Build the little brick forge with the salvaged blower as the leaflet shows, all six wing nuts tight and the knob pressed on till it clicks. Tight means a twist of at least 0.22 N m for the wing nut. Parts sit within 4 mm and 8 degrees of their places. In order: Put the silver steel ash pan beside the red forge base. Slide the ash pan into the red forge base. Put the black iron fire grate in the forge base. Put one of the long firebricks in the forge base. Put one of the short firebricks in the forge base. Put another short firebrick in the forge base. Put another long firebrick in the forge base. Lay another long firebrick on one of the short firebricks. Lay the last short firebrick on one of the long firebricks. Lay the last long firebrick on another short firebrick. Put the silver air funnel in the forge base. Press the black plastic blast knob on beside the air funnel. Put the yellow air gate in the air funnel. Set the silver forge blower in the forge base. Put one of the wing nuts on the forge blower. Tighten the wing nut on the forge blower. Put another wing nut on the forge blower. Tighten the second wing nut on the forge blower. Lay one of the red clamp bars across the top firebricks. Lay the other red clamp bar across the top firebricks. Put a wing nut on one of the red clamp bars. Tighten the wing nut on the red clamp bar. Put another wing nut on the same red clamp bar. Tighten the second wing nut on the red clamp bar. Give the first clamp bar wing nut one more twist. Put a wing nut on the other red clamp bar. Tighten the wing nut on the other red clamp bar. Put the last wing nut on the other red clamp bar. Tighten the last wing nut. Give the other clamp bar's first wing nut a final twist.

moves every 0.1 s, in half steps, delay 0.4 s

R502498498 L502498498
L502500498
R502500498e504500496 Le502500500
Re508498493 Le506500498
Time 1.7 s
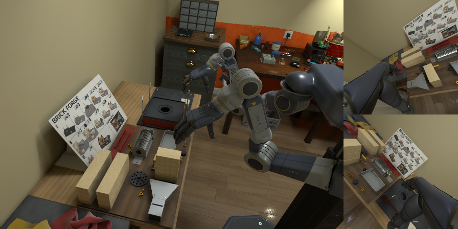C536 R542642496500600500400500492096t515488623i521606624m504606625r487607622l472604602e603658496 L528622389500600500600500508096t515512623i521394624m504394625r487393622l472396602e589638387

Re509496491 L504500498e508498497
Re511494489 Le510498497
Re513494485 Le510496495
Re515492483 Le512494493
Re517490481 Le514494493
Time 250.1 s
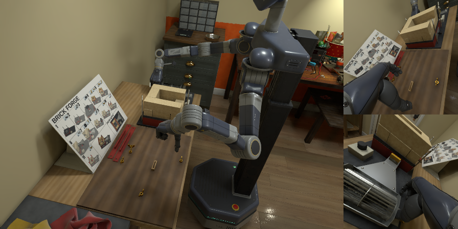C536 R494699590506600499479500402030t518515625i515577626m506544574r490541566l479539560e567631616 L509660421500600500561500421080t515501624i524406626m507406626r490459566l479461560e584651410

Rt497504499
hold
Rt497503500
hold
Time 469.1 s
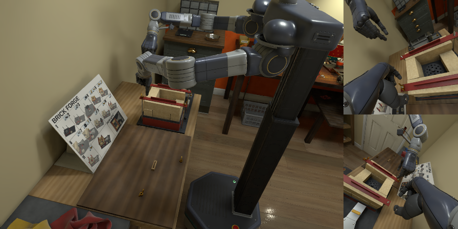C536 R484631551506600499475500403013t515527625i515566626m507544574r490541566l479539560e560582588 L480651504500600500516500401028t514483624i515423625m506457574r490460566l479461559e515577411

R538538409500536502500t499492503i498512504r500500501 L523488400500476500500
R538536407500538502500t499491503i498513504m500500502 L525486400500474500500
R538536407500538500500l500500501 L526486402500474498500e558464442
R540538407500536500500 L524488406500476498500e559466450
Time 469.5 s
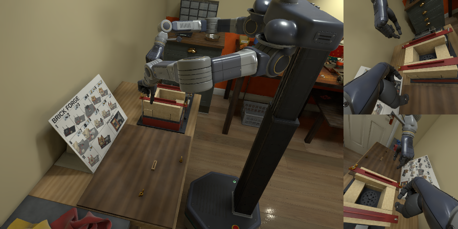C536 R491639532505600499452502412000t516538622i517552622m506544573r490540565l478539559e568587592 L486648481500600500535500406028t514483624i515423625m506457574r490460566l479461559e523567391

R538538409500536502500 L521492422500482500500
R536538411500538502500 L516494443498486500500
R536538411500538502500 L508496469
R536538411502538502500
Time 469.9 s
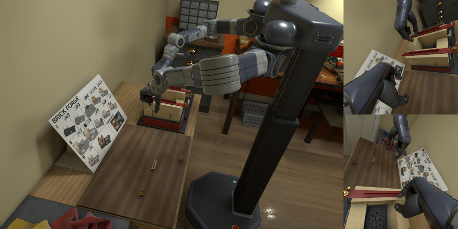C536 R499648512504600499429502429007t515531624i515563625m506544574r490540566l479539559e566588590 L491646459500600500552500415028t514483624i515423625m506457574r490460566l479461559e536558375

R534538412502538502500 L502498502500500500500
R536538411502536502500e475556399
R538538409500536502500e477544391
R538538409500538502500e482538385
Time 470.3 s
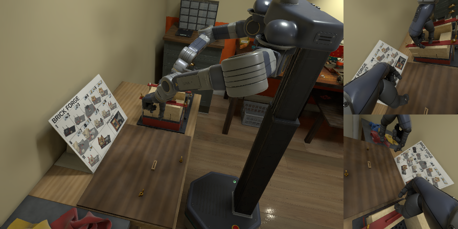C536 R508657491503600498413502451008t515531624i515563625m506544574r490540566l479539560e559599578 L494644446500600500561500421028t514483624i515423625m506457574r490460566l479461559e546554368

R538538411502536502500e490530378
R538538411502536502500e498520374
R538538409500536502500e505512371
R536544413500534502500e514506375
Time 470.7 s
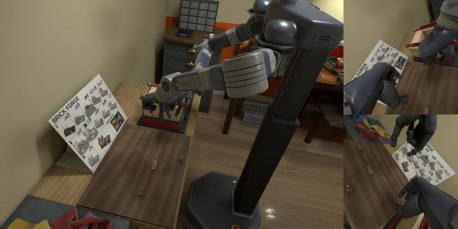C536 R515665471502600499403501477008t515531624i515563625m506544574r490540566l479539560e554612556 L494644446500600500561500421028t514483624i515423625m506457574r490460566l479461559e546554368

R531560430500528502500e523504392
R525574450500520502500
R514574475500510500500
R506562494
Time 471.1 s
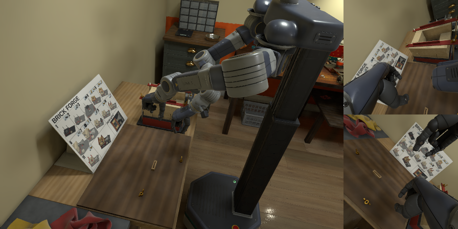C536 R523674451501600500400501505008t515531624i515563625m506544574r490540566l479539560e553617528 L494644446500600500561500421028t514483624i515423625m506457574r490460566l479461559e546554368

R502536502
hold
hold
hold
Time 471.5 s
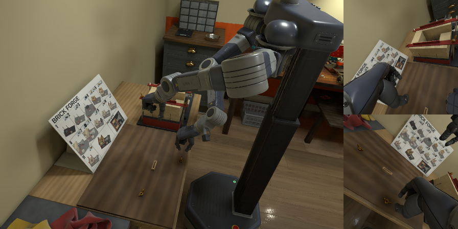C536 R528689439500600501402500521008t515531624i515563625m506544574r490540566l479539560e559619510 L494644446500600500561500421028t514483624i515423625m506457574r490460566l479461559e546554368

hold
hold
L502498504
R502498504 L502498506
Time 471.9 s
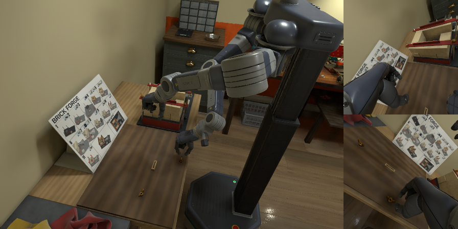C536 R528694439500600501402500521008t515531624i515563625m506544574r490540566l479539560e561620508 L494644446500600500561500421028t514483624i515423625m506457574r490460566l479461559e546554368

hold
L504500504
hold
hold
R500514500498500502500
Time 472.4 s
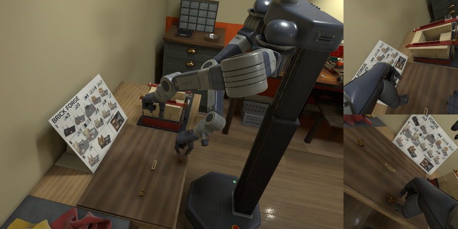C536 R528694439500600501402500521008t515531624i515563625m506544574r490540566l479539560e561620509 L493644446500600500561500421028t514483624i515423625m506457574r490460566l479461559e545554368

R500528500
R502530500
R502522500
R502512500
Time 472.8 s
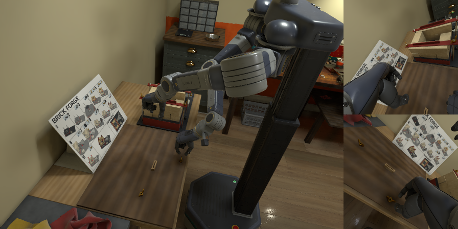C536 R528694439500600501402500521008t515531624i515563625m506544574r490540566l479539560e561620509 L494644446500600500561500421028t514483624i515423625m506457574r490460566l479461559e545554369

hold
hold
hold
Rt500505500i500495500
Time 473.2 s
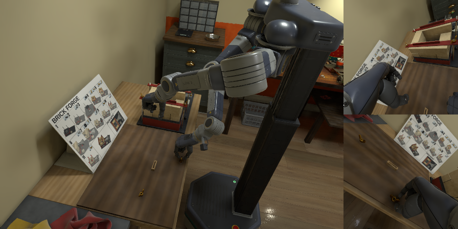C536 R528700439500600500402500521008t515531624i515563625m506544574r490540566l479539560e563621507 L494644446500600500561500421028t514483624i515423625m506457574r490460566l479461559e545554369

hold
Ri500495500
Rt500504500i501495500
Rt500504500i501495500
Ri501495500
Rt500504500i500495500
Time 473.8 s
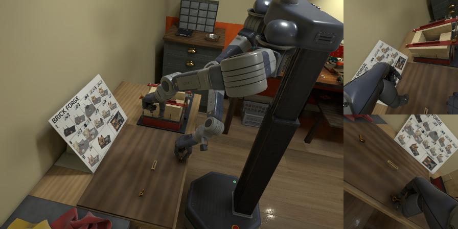C536 R527701439500600500402500521003t515534624i516560626m506544574r490540566l479539560e563621506 L494644447500600500561500421028t514483624i515423625m506457574r490460566l479461559e545554369

Rt500501500i500499500
Rt501504499i501495498m500500499r500500499l500500499
Rt501505498i501494497m500500497r500500497l500500497
Rt501507498i501493498l501500497
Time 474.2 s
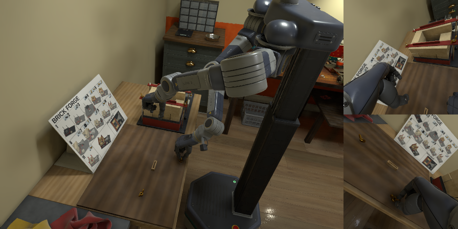C536 R527701439500600500402500521000t515538624i516555626m506543574r490540566l479539560e563621506 L494644446500600500561500421028t514483624i515423625m506457574r490460566l479461559e545554369

Rm500500497r500500497
Rt500506498m500500497r500500497l501501497
Rm500500497
hold
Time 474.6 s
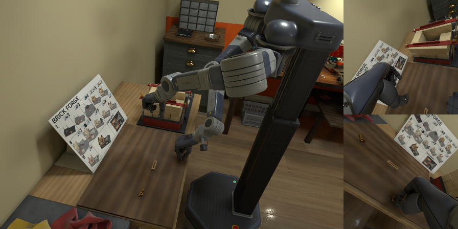C536 R527701439500600500402500521000t515539624i517553625m506544573r490540565l479539559e563621506 L494644446500600500561500421028t514483624i515423625m506457574r490460566l479461559e545554369

R502482502m500500497r500501498l500501499
R502450502e481490517
R500420504e472484524
R500402506e470480524
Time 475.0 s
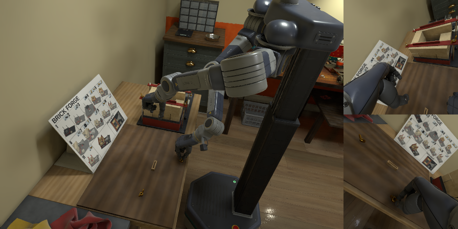C536 R527701439500600500402500521000t515539624i516553626m506544569r490540561l479540555e563621506 L494644447500600500561500421028t514483624i515423625m506457574r490460566l479461559e545554369

R499398514500498500500e470480530
R492400527500494500500e469482540
R483410545500490500500e470486556
R474426564500488500500e475488576
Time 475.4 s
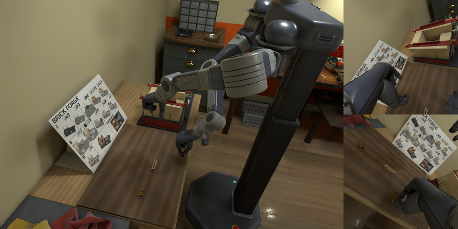C536 R527691439499600500402499521000t515539624i516553626m506544566r490541559l479541554e559619510 L494644446500600500561500421028t514483624i515423625m506457574r490460566l479461559e545554369

R467446582502484500500e484492591
R462462593502482500500e495496603
R462474595500482500500e503496608
R462482595500480500500e513492607
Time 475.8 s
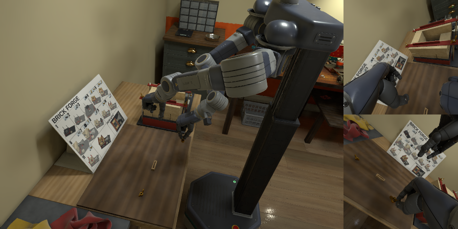C536 R525669445499600499401499517000t515539624i516553626m506544566r490541559l479541554e553615520 L494644446500600500561500421028t514483624i515423625m506457574r490460566l479461559e545554369

R460484597500480500500e521486605
R460482597500480500500e527482600
R460482597500480500500e530478594
R460482597500482500500e534474588
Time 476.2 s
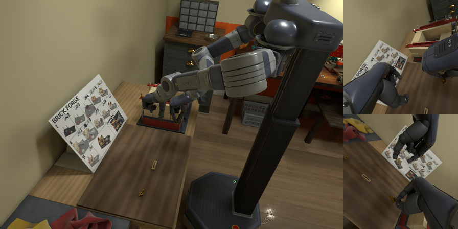C536 R517660464499600499400499504000t515539624i516553626m506544566r490541559l479541554e551614542 L494644447500600500561500421028t514483624i515423625m506457574r490460566l479461559e545554368

R460482597500482500500e536470582
R461482599500480500500e537466574
R461482599500480500500e537462568
R460482597500482500500e534460558
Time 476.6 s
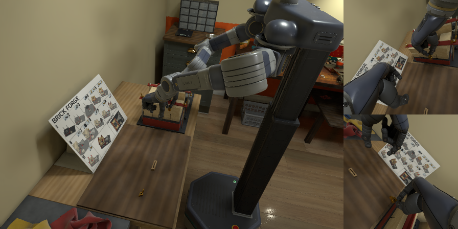C536 R507657485499600499401499488000t515539624i516553626m506544566r490541559l479541554e557611565 L494644447500600500561500421028t514483624i515423625m506457574r490460566l479461559e545554368

R460484597500480500500e529460548
R460482597500480500500e527460542
R460482597500480500500e520460535
R460482597500480500500t502506499 L502498500
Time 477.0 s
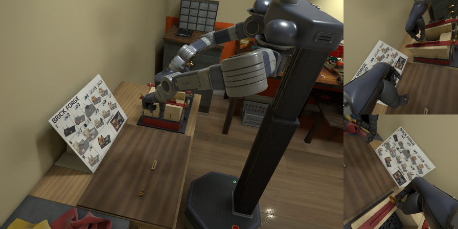C536 R498653506500600499404499474000t515539624i516553626m506544566r490541559l479541554e565603582 L494644447500600500561500421028t514483624i515423625m506457574r490460566l479461559e546554368

R460486595500480500500
R462492593500480502500
R471510574500484502500
R485538541
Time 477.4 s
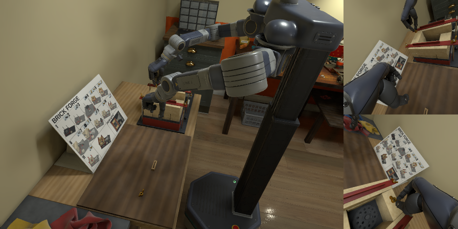C536 R489650528500600499409500459000t515539624i516553626m506544566r490541559l479541554e571594591 L494644447500600500561500421028t514483624i515423625m506457574r490460566l479461559e546554368

R497544514502496500500
R502522502
hold
hold
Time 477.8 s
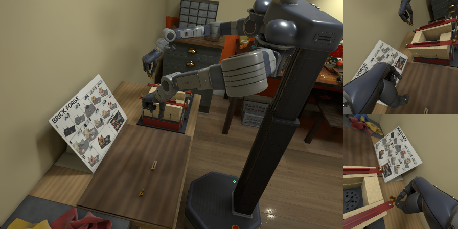C536 R480649547500600499415499447000t515539625i516553626m506544566r490541559l479541554e573593593 L494644447500600500561500421028t514483624i515423625m506457574r490460566l479461559e546554368

hold
R498498502494500500500
R496500502490500499500
R498504500e496500496
